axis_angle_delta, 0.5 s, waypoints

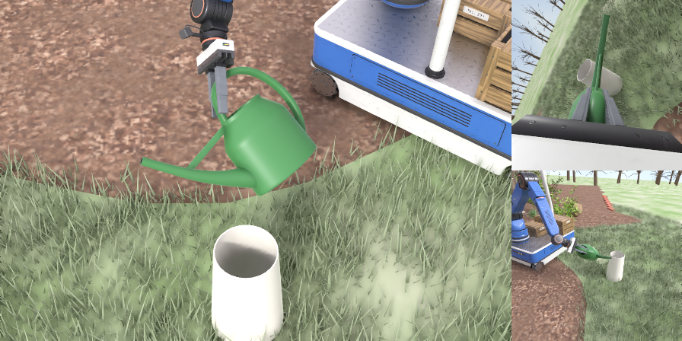R 307 838 408, -60 64 -49, 61 -3 -79, 26. Camera -523 1774 1618, 40 -52 -76, -80 -61 0

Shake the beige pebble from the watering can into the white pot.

position: -10.7 7.2 1.9; rotation: 0.03 1.00 -0.05 17.6; gripper: 0.0
